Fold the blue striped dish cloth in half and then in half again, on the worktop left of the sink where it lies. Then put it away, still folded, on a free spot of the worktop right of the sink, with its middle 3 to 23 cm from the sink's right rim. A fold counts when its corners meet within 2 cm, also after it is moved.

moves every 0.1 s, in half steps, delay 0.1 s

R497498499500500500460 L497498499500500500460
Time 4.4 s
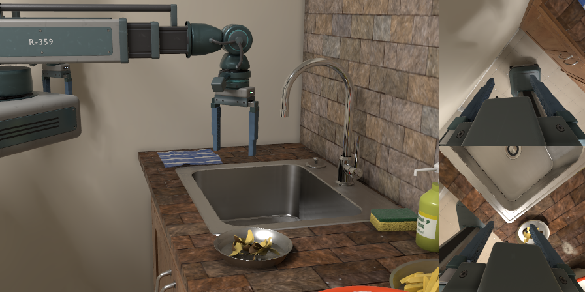C514 R510581545500600499585499447080e484519541 L376581668500600500585500448080e364519646

R495498510502498499460 L507498502502498499460
R492498528504496501460 L519498508504494501460
R486498555507490502500 L540498519507490502460
R478496583511484503464 L561498527511486501468
R473496599513482502500 L574496533513482502500
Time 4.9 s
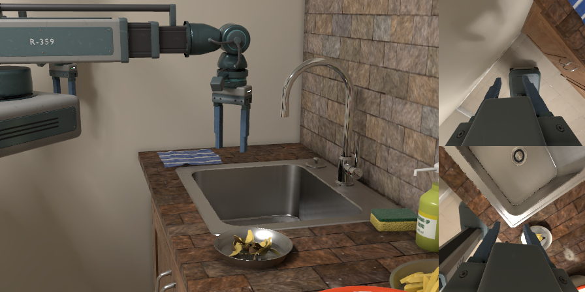C514 R508581553499600503588502452044e483519545 L383581671499600504588503453040e368519647

R472494603515482501500 L578496534515482501500
R472494603515482501500 L578494534515482500500
R473492605515480501500 L578494534515480500500
R473492605517480501500 L578492534515480500500
R474490603516482499500 L578492534516482499500
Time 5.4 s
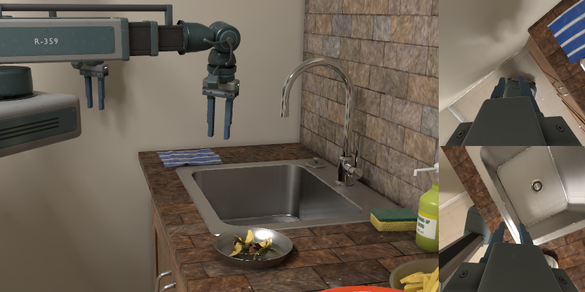C514 R501581582496599516595509469030e479519561 L405580680495598517595510470030e389519650

R473490601516482499500 L577490532516482497500
R472488603516482499500 L577490532516482497500
R473488605516482499500 L578488534516482497500
R472486603516482499500 L578488534516482497500
R472486603518482496500 L577488532516482497500
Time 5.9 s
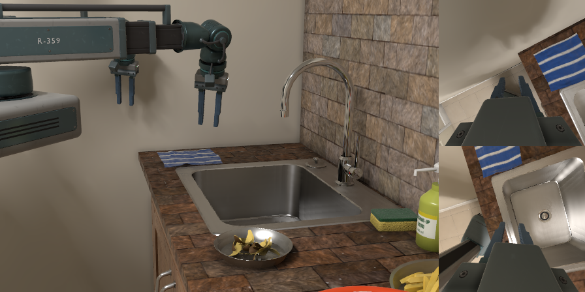C514 R494579611493595529599511487030e476519578 L427578690493595530599511489030e410519653

R471484601518482496500 L577486530515484495500
R471484601516482497500 L577484530515484495500
R472482603518482496500 L579482529515482495500
R474482603517482495500 L577484530517482495500
R474482603517482495500 L577482530517484495500
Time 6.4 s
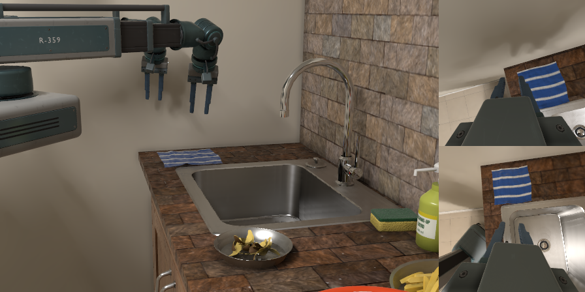C514 R487575640490590542600508506030e473519595 L449575699490590542599508507030e433519656

R473480601517484495500 L577482530517484493500
R473478599517484495500 L576480528517484493500
R476480583515486495500 L562482524513488494500
R483484558511490496500 L543486516509492495500
R489490531 L521490508
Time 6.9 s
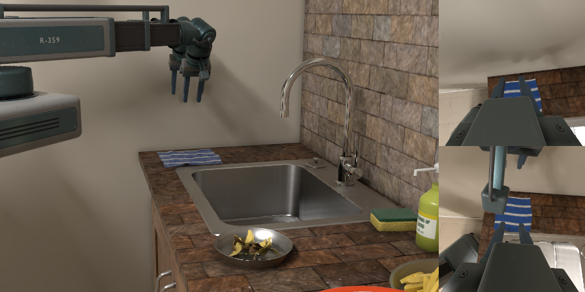C514 R481572666487584553598501521030e471519613 L469572706488584553598501521030e454519658

L507492502502498499500
R498494501
hold
hold
R497498499 L497500499
R497508499e500512500 L497508499e498512501
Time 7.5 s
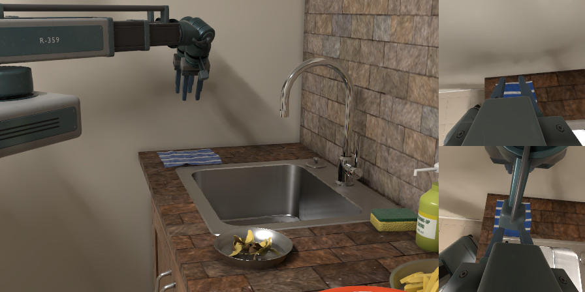C514 R480571668487583554597500522030e470519616 L471571707487583554597500523030e457519659

R497520499e500524500 L497520499e498524501
R497532499e500536500 L497532499e498536501
R497542499e499542503 L497542499e499542503
R497552499e498544507 L497550499e498544507
R497552499e498544507 L497552499e498544507
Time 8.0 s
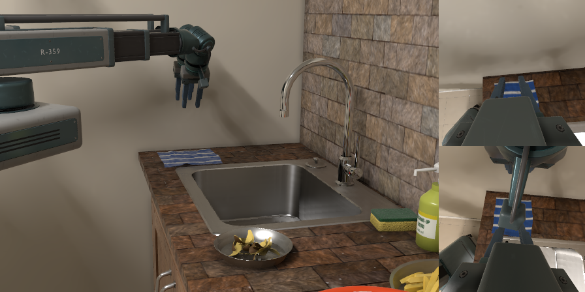C514 R480578668487583554597500522030e470526616 L471578707487583554597500523030e457526659

R497550499e499544504 L498550501e498544507
R499548498e501544502 L497548499e499544503
R499546498e500544500 L497546499e498544501
R497548499e501544502 L497548499e499544503
R497548499e499544503 L497548499e499544503
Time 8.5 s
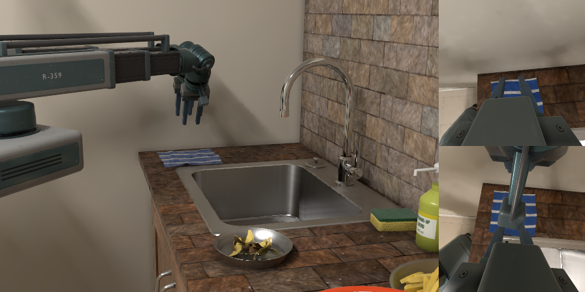C514 R480591668488584553597500522030e470538616 L470591707488584553597500523030e457538660

R497548499e499544503 L497548499e499544503
R497546499e500544500 L497546499e500544500
R497546499e500544500 L497546499e500544500
R499548498e501544502 L497546499e501544502
R499550498e501544504 L498550501e499544504
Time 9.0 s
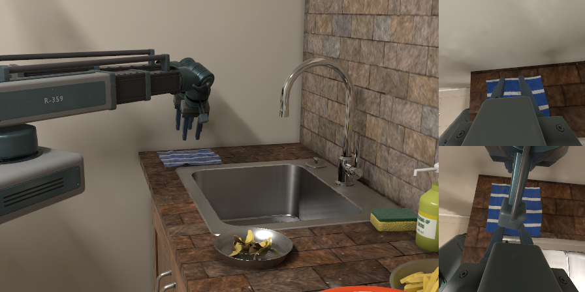C514 R480604668488584553597500522030e470551616 L470604707488584553597500523030e457551659

R498546501e501544502 L500546500e501544502
R498542501e499544498 L497542499e501544497
R497534499e500542494 L497532499e500542494
R497520499e501526496 L497520499e501526496
R497504499502500499500
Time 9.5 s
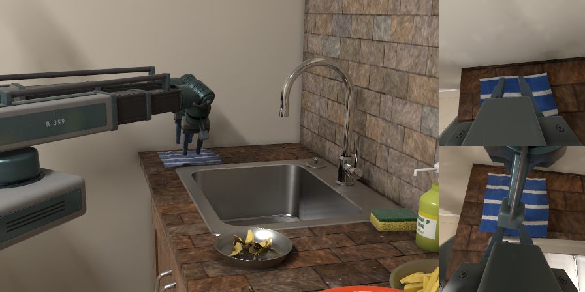C514 R480616668487583554597500522030e470563616 L470616707487583554597500523030e457563659

hold
hold
hold
hold
R500500500497500499500 L500498500
R502502499496500499500 L501502502496500499500
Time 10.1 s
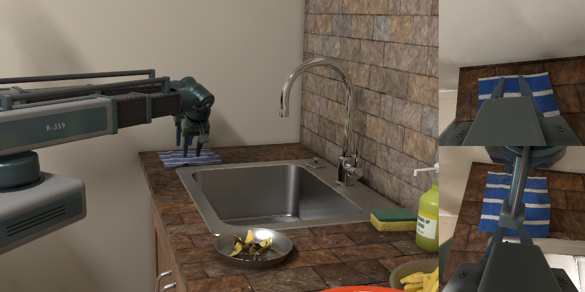C514 R480617668488583554597500522030e470564616 L470617707487583554597500523030e457564659

R503504501493500498500 L499506503493500498500
R504506501493500498500 L497506503492500496500
R504506501491500499500 L499506503492500496500
R504506501491500499500 L501504504491500499500
R502506499491500497500 L501506502491500499500
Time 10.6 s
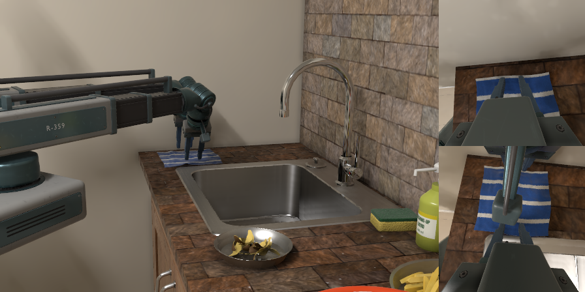C514 R482619669489587548597500522030e471564619 L471619708489587549597499523030e456564662

R499506498492500496500 L498506501491500499500
R497506499491500497500 L497506499491500499500
R498506501491500499500 L497506499491500499500
R500506500491500499500 L497506499491500497500
R499506498491500497500 L497506499491500497500
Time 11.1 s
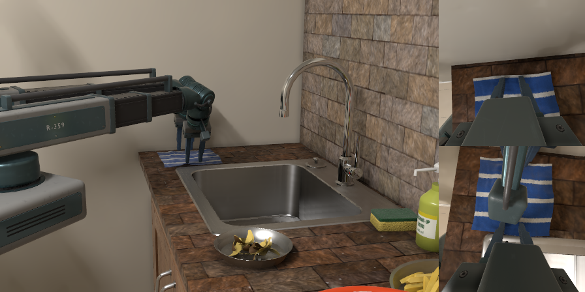C514 R482622669491591541597500522030e471564623 L471622708490591541597500523030e457564667

R497506499491500497500 L497506499491500497500
R497506499489500497500 L500506500489500497500
R497506499487500498500 L500504500489502497500
R497504499487500498500 L497504499489500497500
R497496499502500499500 L498496501502500499500
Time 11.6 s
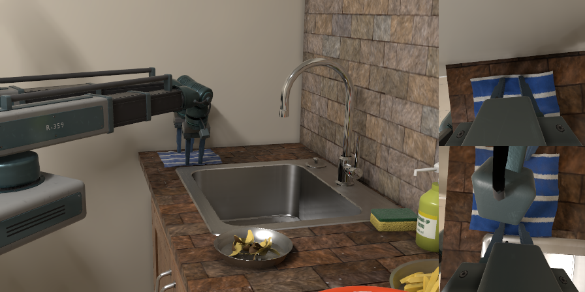C514 R482624669493595531598500522030e470564629 L471624708493595531597500522030e455564672

L500496500507500502500
hold
hold
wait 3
L498498501497500499500
L498502501493500498500
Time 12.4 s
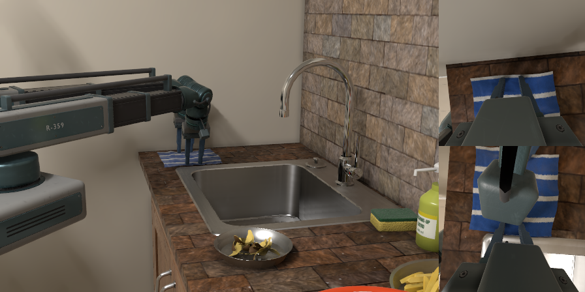C514 R482624669493594533597500522030e470564628 L471624708492594533597500523030e456564672

L498496501500500500500
hold
R500498500
hold
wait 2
R500498500500500500492 L497498499500500500492
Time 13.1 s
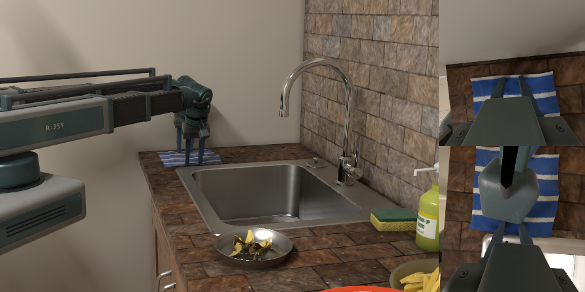C514 R482624669493594533597500522030e470565628 L471624708492594533597500523030e456565672

R500498500497500499500
hold
R497498499
R497498499500500500492 L500498500
L500498500500500500492
R500498500500500500494
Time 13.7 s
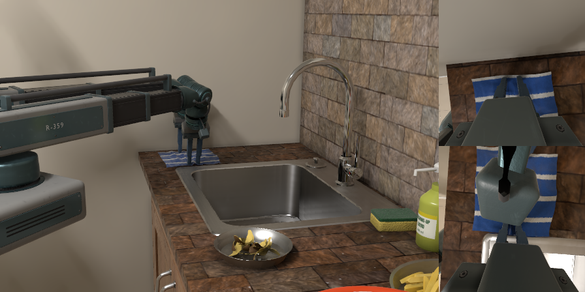C514 R482624669493594532597500522015e470564629 L471624708492594533597500523022e456564672

L498498501500500500494
R500498500500500500497
L499498498500500500497
R497498499500500500497
R497498499499500498500 L499498498501500497500
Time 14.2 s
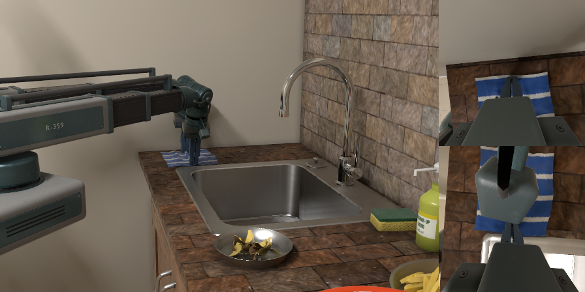C514 R482624669493594532597500522003e470564629 L471624709492594532597500523002e456564672

R499498498500500494500 L500498500502500493500
R499498498503500489500 L498496501503500489497
R500494500505500477500 L500494500506500479500
R502492499507500470500 L502490499507500470500
R502486499508500466500 L502484499508500466500
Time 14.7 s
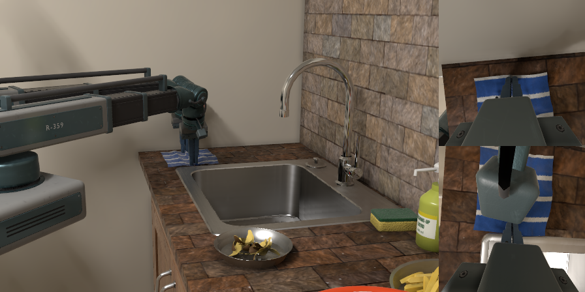C514 R482624669501594534597491522002e465564627 L471624709501594535597491523002e451564671

R504480501507500464500 L502478499508500466500
R504474501507500464500 L504474501507500464500
R506470500508500466500 L507470502507500464500
R509466501508500466500 L509464501508500466500
R511462501508500466500 L509460501508500466500
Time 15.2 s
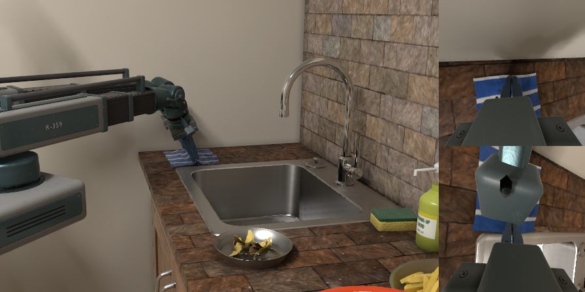C514 R483619669530586540589459521002e450565622 L473619709530586541589459521002e435565666

R511458501508500466500 L511456501508500466500
R513454500508500466500 L511452503507500464500
R515450501508500466500 L513448502508500466500
R516448503509500468500 L515448501509500468500
R511458503507500475500 L511458503507500475500
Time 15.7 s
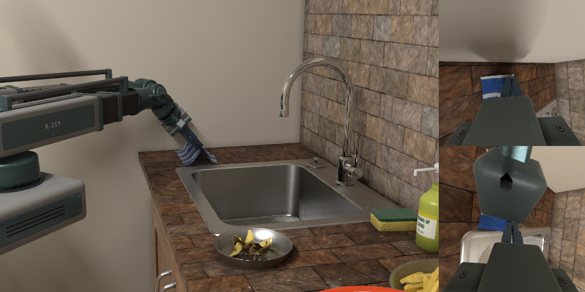C514 R487608670555569546571432517002e440564619 L476608710555569547571432517002e423564663

R506470500505500484500 L507470502505500484500
R502482499503500491500 L503482501501500491500
hold
hold
hold
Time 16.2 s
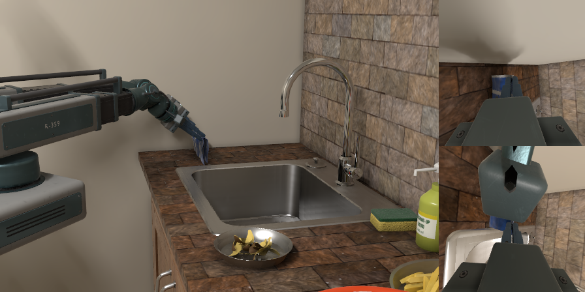C514 R489602671564559549561422514002e437564617 L478602710564559549561422515002e420564662

hold
L499496496502500499500
R501496496 L497494497
hold
L497496499
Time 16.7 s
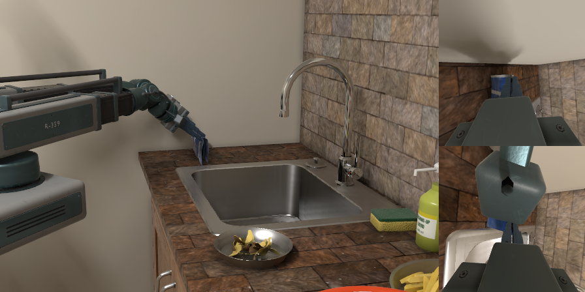C514 R489602670564559549561422514002e437564617 L478602710564559549561422514002e419564662

hold
hold
hold
hold
R484500495499502503500 L486500496501500502500
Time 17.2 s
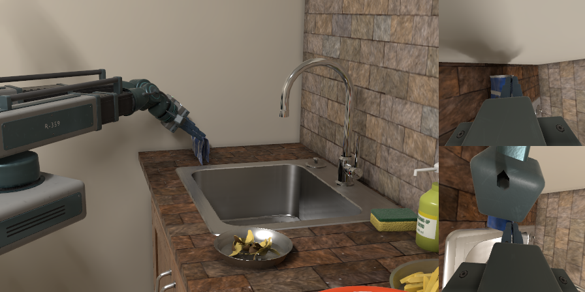C514 R489602670564559549561422514002e437564617 L478602710564559549561422514002e419564662

R470506491497502505500 L470506493500500506500
R452518488496500514500 L452518488496500514500
R441532485495500523500 L441532485495500523500
R441538485494500527500 L441538485494500527500
R450538487493500530500 L448538487493500530500
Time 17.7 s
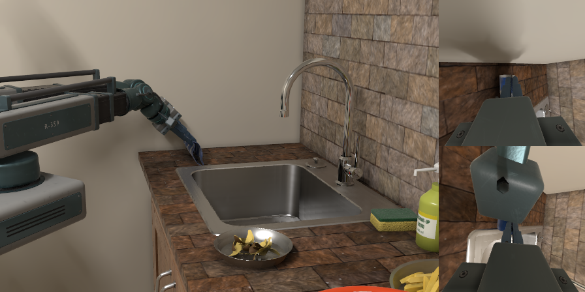C514 R480606668558567547569429516002e432564616 L469606708558566548569429516002e414564660

R454536487493500530500 L457536491493500530500
R458534488493500530500 L460534492493500530500
R461530489493500530500 L462530491493500530500
R463526491493500530500 L463526491495498529500
R465524490493500530500 L465524490495498529500
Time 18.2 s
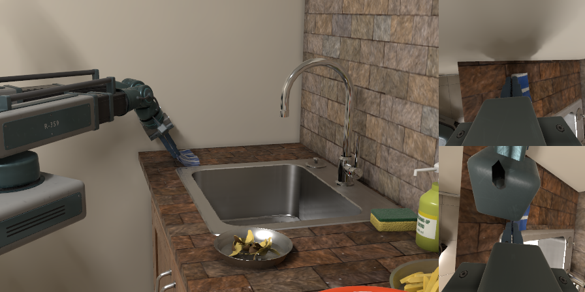C514 R468616665538583542585451519002e433564616 L457616705538582542585451519002e415564661

R470518491494498527500 L470520491494500527500
R477512493496498520500 L477512495494500521500
R484506495496500514500 L484506497498500513500
L491500499499500509500
L496498499
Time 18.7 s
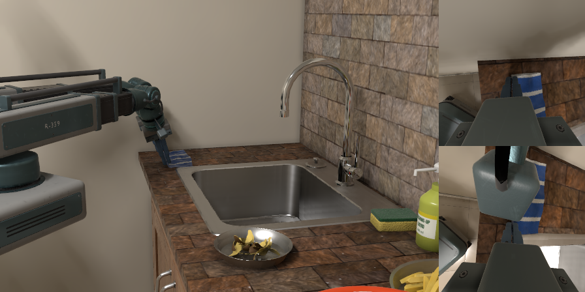C514 R461621664519591538593471522002e437564617 L450621704519590539593471522002e419564662

R499498498 L499496498500500500500
L499496498
hold
hold
R499498498500500500514 L498496501500500500514
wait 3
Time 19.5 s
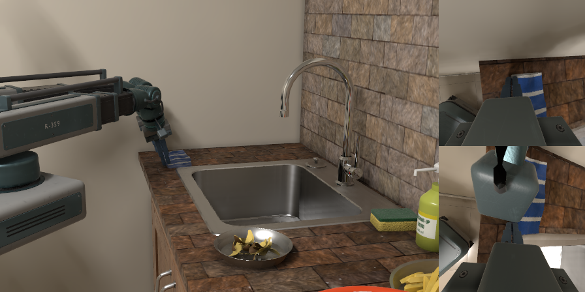C514 R461622664518591538594472522002e437564617 L450622704518591538594472522002e420564662

hold
hold
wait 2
R497496499
hold
hold
